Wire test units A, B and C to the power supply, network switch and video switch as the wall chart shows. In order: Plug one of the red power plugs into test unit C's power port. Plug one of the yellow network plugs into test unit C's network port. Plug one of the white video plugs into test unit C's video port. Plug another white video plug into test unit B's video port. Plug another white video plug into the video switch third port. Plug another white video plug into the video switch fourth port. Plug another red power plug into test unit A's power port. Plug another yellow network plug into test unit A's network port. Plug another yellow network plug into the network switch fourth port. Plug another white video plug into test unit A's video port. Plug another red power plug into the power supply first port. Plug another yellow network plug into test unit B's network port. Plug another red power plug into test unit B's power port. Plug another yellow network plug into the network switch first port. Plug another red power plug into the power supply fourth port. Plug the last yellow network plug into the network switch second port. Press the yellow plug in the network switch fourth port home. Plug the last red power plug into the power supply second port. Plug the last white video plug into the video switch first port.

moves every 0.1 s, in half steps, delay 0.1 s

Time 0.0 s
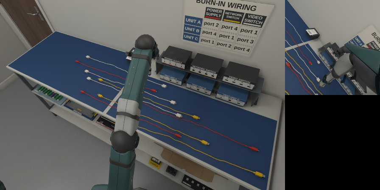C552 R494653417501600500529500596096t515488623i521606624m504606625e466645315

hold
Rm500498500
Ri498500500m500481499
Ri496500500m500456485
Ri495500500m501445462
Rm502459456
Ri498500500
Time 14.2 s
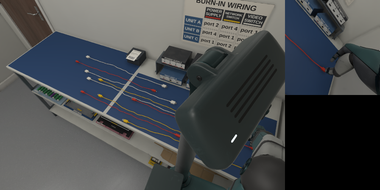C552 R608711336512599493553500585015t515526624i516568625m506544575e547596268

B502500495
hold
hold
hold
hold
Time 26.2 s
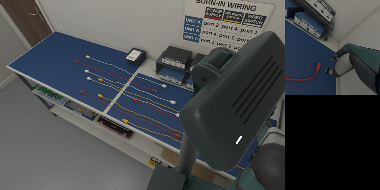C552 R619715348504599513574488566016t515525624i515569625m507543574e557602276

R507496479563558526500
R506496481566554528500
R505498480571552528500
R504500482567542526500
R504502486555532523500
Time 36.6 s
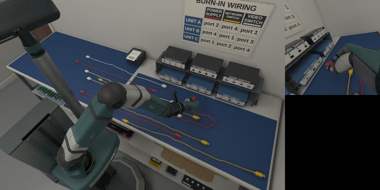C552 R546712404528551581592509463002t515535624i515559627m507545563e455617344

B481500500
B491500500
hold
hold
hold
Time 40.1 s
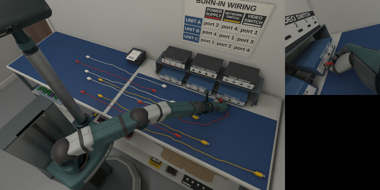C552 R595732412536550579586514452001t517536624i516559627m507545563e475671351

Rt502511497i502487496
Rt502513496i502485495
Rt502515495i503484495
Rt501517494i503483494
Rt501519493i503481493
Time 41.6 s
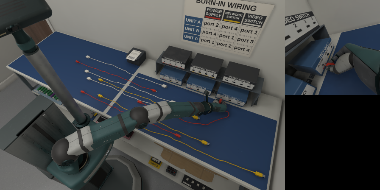C552 R595732410536550579586514452002t515534625i516557626m507545563e475669350

hold
R500500500500500500500
hold
R501498503498498495500
R501496507496496489500
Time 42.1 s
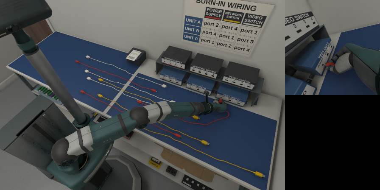C552 R595732410536550579586514452002t515534625i516557626m507545563e475669350

R501496507497496492500
R502498505
R503500503
R503500503
R502500505
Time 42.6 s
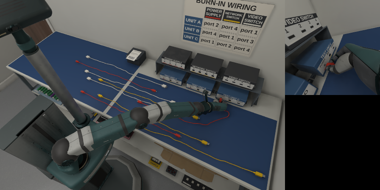C552 R595732412537549579588509453002t515534625i516557626m507545563e475671351

R502500505t502510497i501490497
R503500503t503512496i501489496
Rt503514496i502487495
Rt503515495i502485494
Rt504517495i503483494
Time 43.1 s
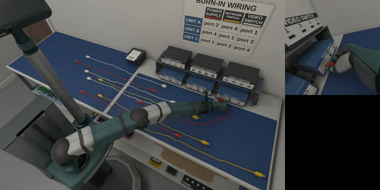C552 R596732412536549579588509454002t515535625i516557626m507545563e475672351

Rt504520493i504481493
R501500503t505528488i505473487
R501500507498498499500t505529487i505470485
R502500510t503528487i502469484
R500500509
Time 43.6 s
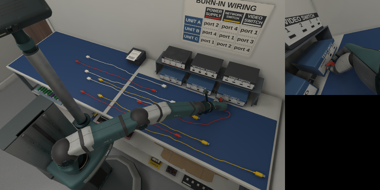C552 R596731413536550579588509454000t514536624i516557626m507545563e475673351

R500502511
R496502514
R496502514
R496504514500498500500
R496504518
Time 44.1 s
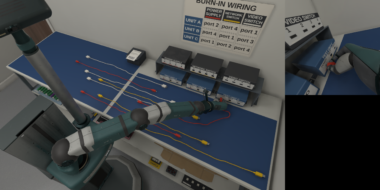C552 R596731413536550579588509454000t512538623i517558626m507545563e475673351

R498502519
R498502519
Rt507525489i505468484
Rt507526489
hold
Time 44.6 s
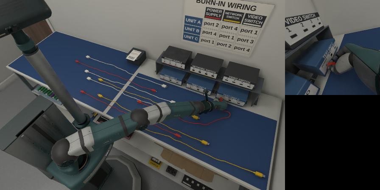C552 R596731413536550579589509454000t511538623i516559627m507545563e475674351

hold
R491502520
R487502523t507527488i506466483
R493504521t507527487
R497504521500498500500i507464482
R498504523
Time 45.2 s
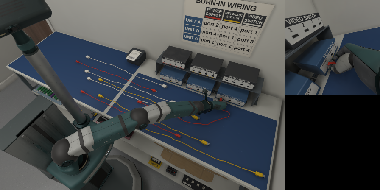C552 R595731414536549579589509454000t512540623i516560627m507545563e475672352

hold
R496506523
hold
hold
R489504524
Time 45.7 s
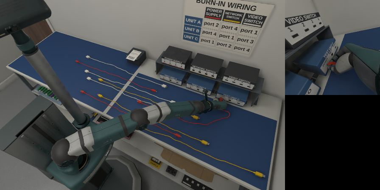C552 R595731414536549579589509455000t511540623i515560627m507545563e475674352

R485504524500496500500
R489504524
R496504524
R497502527
R494502528
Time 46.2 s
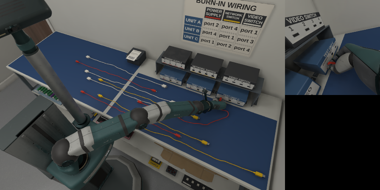C552 R595732414536549579589509455000t514540623i515561627m507545563e475673352

hold
hold
R492502523
R490502522
hold
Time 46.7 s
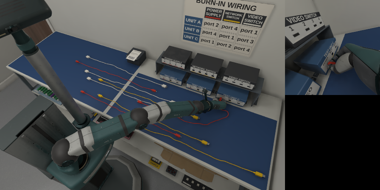C552 R595732415536549579589509455000t514540623i515561627m507545563e475672352

R494502524
R495502526
R494502528
hold
R492502527
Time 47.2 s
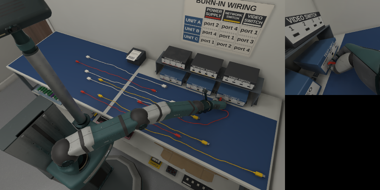C552 R595732415535549579589509455000t514540623i515561627m507545563e475673352

R489502528
hold
R491502524
R493502521
R494500519
hold
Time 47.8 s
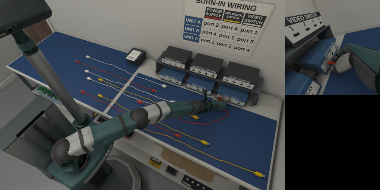C552 R595732415535549579589509455000t514540623i515562627m507545563e475673352

hold
R495500511500498500500t504524489i507464483
R497500503500500500500t503521491i506467486
R493500497t503519492i506470487
R489500495500500500500t502518493i505472489
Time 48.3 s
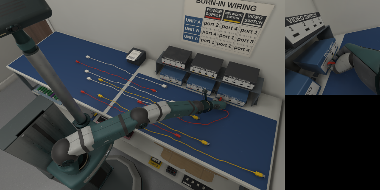C552 R595731414536549579589509455000t515540623i515561627m507545563e475672352

R490498493t501518493i505474490
R492498494500500500500t500517493i504475490
Rt501515495i504480493
Rt501509497i501486496
Rt503506498i495488496
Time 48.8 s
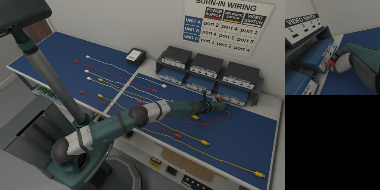C552 R593731413536549579588509454000t512538624i522558627m507545563e475668351

Rt504507498
hold
R499500502i502488496
hold
R505498498498500505500
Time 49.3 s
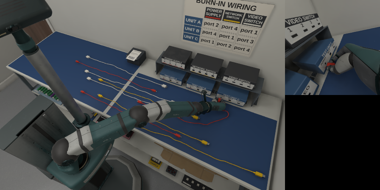C552 R593731412536549579588509454002t513535624i516558627m507545563e475668351

R511494494494500508500
R509494495495500506500
R504496502
R503498503
R503500503
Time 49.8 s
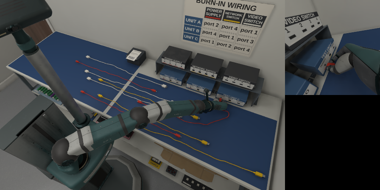C552 R595731412534553578588511454002t514535625i516557626m507545563e475670351

R503500503
R502500505
hold
R501500503500500500500t502511497
Rt502512497i502488496
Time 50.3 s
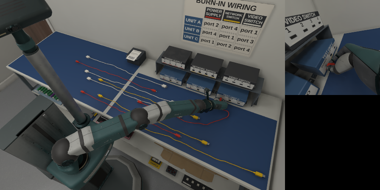C552 R596731413534553578588511454000t514535624i516557626m507545563e475672351

R499500502t502514496i502486495
Rt503516495i503484494
Rt503517494i503483493
Rt503520493i504480492
R500500504t504528488i505471486
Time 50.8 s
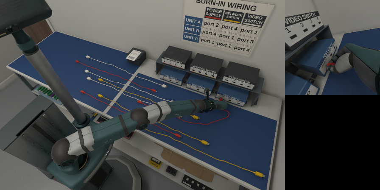C552 R596731413534553578588511454000t513536624i516557626m507545563e475673351

R499502506t505529487i503470485
R498502510i499471485
R497504512500498500500i503470485
R497506512
R494506513
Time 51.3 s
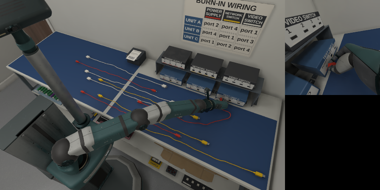C552 R596730413534553578588511454000t508538623i517557626m507545563e475674351

R493506515
R493508516
R494508519
R495508520
hold
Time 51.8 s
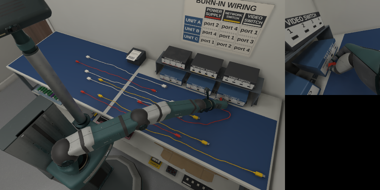C552 R596730414534553578588511454000t507538623i516558627m507545563e475674351

hold
R496504509
R497500501500500500500t510524490i505470486
R497500501t510522492i505472488
R496502498t510521493i504474489
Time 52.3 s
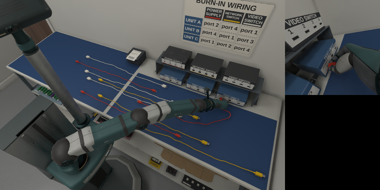C552 R596730414534553578588511454000t507539623i517558627m507545563e475672351

R494502499500500500500t510520493i504475489
R493502497t509520493i504476490
R496498494t508515496i502483494
R497500492t508510498i502488496
hold
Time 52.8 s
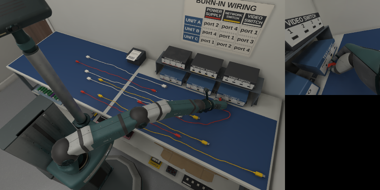C552 R595730413534553578588511454000t508536624i516556626m507545563e475670351

hold
R500498500502500501500
R499498502
hold
hold
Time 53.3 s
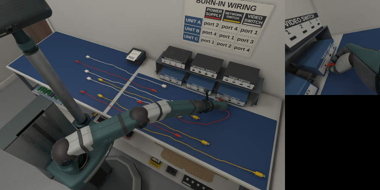C552 R595730412534552578588512454002t511534625i516556626m507545563e475669351

R500500500
R500502500508504501500
R499508497525514507500
R499510497529516509500
R500506500
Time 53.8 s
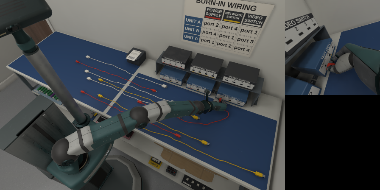C552 R595731412539543582583522449002t512534625i516556626m507545563e475670351

R501502503
R503500503
R503500503
R505500504
R503500503t504513496i502487496
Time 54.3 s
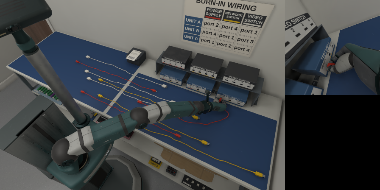C552 R595731413539542582583523449002t511534625i516556626m507545563e475671351

Rt505515495i503486495
R501500503t505517495i503484494
Rt505518494i503482493
Rt505519494i502480492
R501500503t506527489i504472487
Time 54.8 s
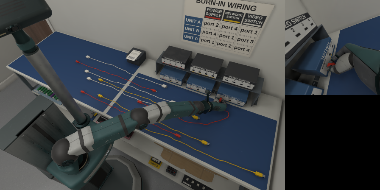C552 R596731413539542582583523449001t511535625i517556627m507545563e475672351

R502502505500500500500t507531487i506469485
R500502509t508532486i506468484
R500502513500498500500t509531487
R500502515
R499504517
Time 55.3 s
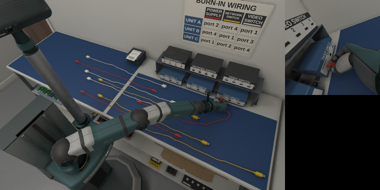C552 R596731414539542582583523449000t508537624i517556627m507545563e475674352

R498504519t512529488
R499504522500498500500
R500504524t510529488
R499504526
R498506528
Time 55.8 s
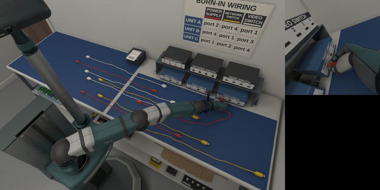C552 R597731414538542582583523450000t505539623i517557627m507545563e475677352

R496506529500496500500
R497504527
R499504522498498499500
R500504520
R499504522501498498500
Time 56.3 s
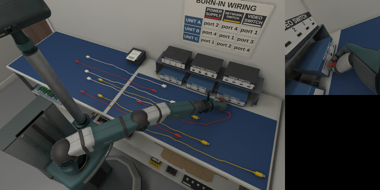C552 R597731414538542582583523450000t505540623i517557627m507545563e475677352

R499504522
R500504520
hold
R499502517500498500500t513524491i505470486
R499500508500500500500t512522492i504472488
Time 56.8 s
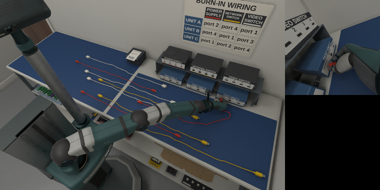C552 R597731414538542582583523450000t505539623i517557627m507545563e475677352

R496500500t512520493i504474489
R493502497t512520493i504475489
R493502492500500500500t511519493
R493502492t510519494i504475490
R495498496500500500500t510518495i503479492
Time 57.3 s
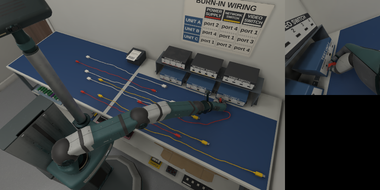C552 R595731413539542582583523449000t506537624i516556627m507545563e475670351

Rt509512497i502485495
R499502497t509511498i501488496
hold
R500500500
R499498502
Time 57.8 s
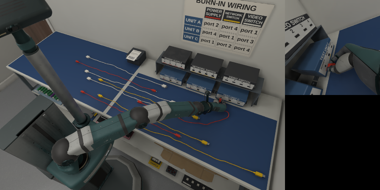C552 R595731412539542582583523449001t510534625i516556627m507545563e475670351

R498500504
Rt504513496i502488496
hold
hold
hold
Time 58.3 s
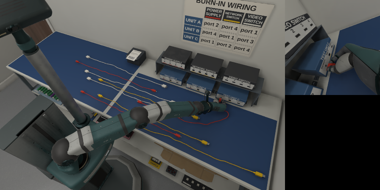C552 R595731412539542582583523449001t510534625i516557627m507545563e475670351

R488486479500502500500
R476474461500504500500t503513497
R472466454500504500500i502486496
R474472460500504500500t503515496i503485495
R486484478t504517495i503483494
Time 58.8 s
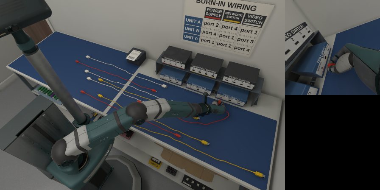C552 R590726404541541581582523447001t509535625i516557627m507545563e474657349

R494494493t504518494i503481493
Rt505516495i501484494
R500500500t506512497i501489496
Rt507511497
R491504485497500497500t507512497
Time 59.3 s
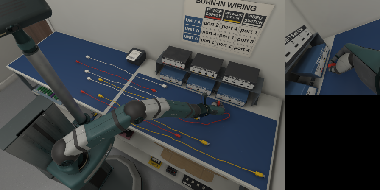C552 R589725402542541581581523446000t507535624i516556627m507545563e473652347

R476508465494500493500
R461512445490498489500
R454514433488498488500
R452518428486500487500t507514497i502487496
R451520429486500487500t507515496i502485495
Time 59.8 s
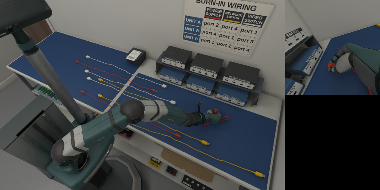C552 R581728389545544578583511445000t507535624i517556627m507545563e472644343

R466524454488498488500t506517495i502483494
R492532494493496492500t506518494i502481492
R511534520495496496500t506516495i502483493
R516524527498496499500t507511497i502488496
R511516520t506512497
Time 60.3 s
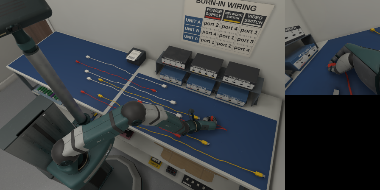C552 R577735384547547575585500447000t508536624i516557627m507545563e473646342

Rt505513497i503484495
R503510503t502515495i503481493
R502508501t500516494i503479492
Rt500519493i504477491
Rt500510498i502489497
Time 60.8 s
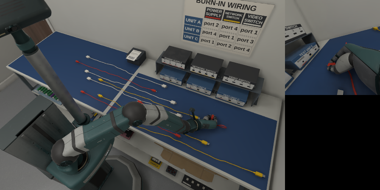C552 R578735386546546575585500448000t511536624i516557627m507545563e473647342

Rt501500500i500501500
Rt501498500i500502500
Rt500495500i500503500
Rt499489500i499509499m500500502
Rt500484500i499512497m500497504
